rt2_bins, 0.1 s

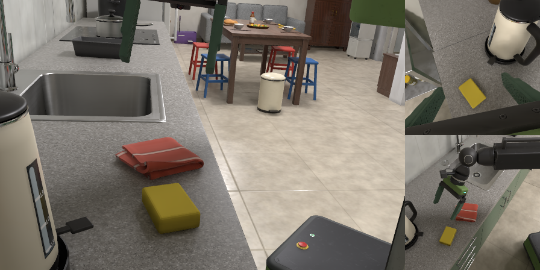R 115 1000 1152, -26 48 -84, 83 55 6, 110. Camera -272 1434 1261, 55 -75 -36, -79 -61 6

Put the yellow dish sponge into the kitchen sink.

0 128 128 120 127 128 128 0
